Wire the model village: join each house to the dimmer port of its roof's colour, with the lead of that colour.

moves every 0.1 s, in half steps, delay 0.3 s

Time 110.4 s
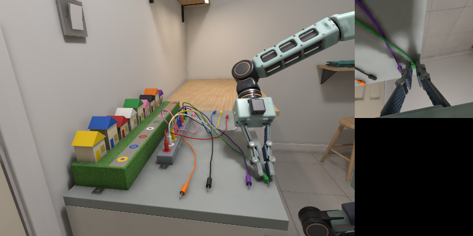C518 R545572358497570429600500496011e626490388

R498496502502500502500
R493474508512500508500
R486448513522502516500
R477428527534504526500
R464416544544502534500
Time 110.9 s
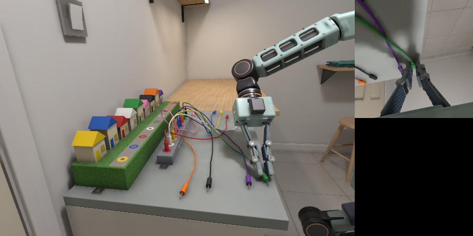C518 R545570359496573431600502496010e628490388

R452426561547498537500
R439444578545494538500
R433454590545490540500
R433458592545488540500
R431460590547486539500
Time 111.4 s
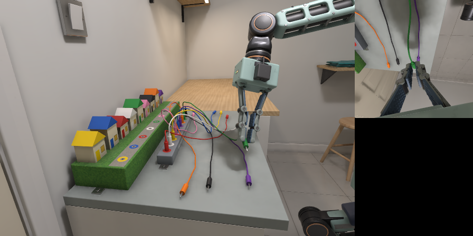C518 R532550375469589466593535506010e640486385

R429464589544484536500
R426468585544478536500
R425476581546474533500
R423482573545470529500
R420488568544466523500
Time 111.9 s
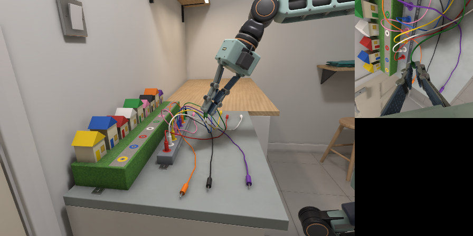C518 R512540399442581494573555541010e640486386

R421494564541464522500
R423496561541462520500
R423498561543460518500
R426502556542462516500
R440518545540468506500
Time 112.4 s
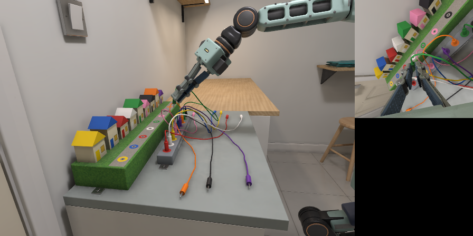C518 R493537416427568502545545577010e628489390

R458534533540476496500
R479550515538488486500
R493554506533496481500
R500548500521500485500
R500540500511500492500
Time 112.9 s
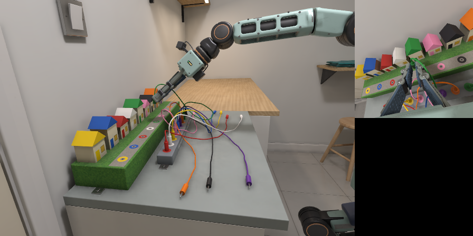C518 R479544426427568509520509598010e615497395

R502522500
hold
hold
R500500500
R500502500
